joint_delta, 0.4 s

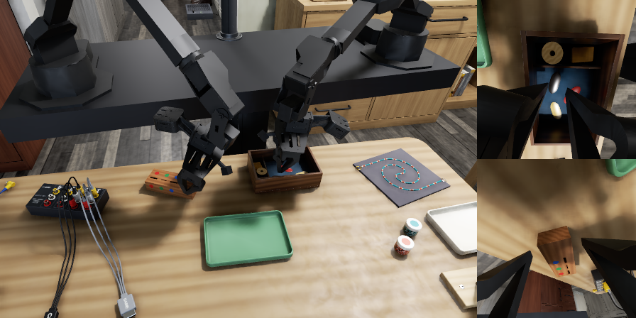R joints 44 44 88 -7 70 167, 360 -213 42, -20 -35 -91, 87 -49 0, 66. L joints 57 59 52 3 67 127, 368 -13 47, -2 -4 -100, -95 32 1, 24. Camera 840 -241 507, -73 20 -65, 25 97 1

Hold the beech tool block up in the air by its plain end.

R497516515498470503500 L502523491494488509500
